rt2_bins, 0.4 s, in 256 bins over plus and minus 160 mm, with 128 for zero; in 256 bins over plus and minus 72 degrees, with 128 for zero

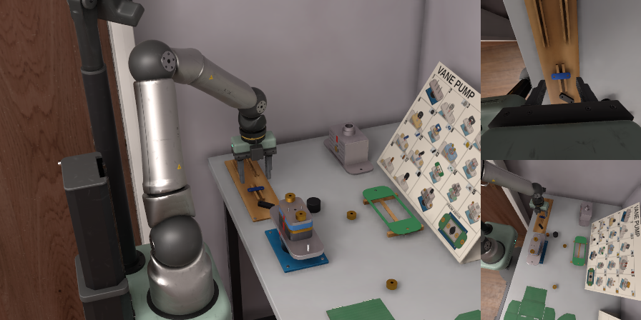R 308 314 918, 1 0 -100, 100 -5 1, 60. Base. Camera -107 -1229 1993, 20 82 -54, 96 -27 -5

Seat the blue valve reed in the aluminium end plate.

0 128 129 112 128 128 128 115 128 128 128
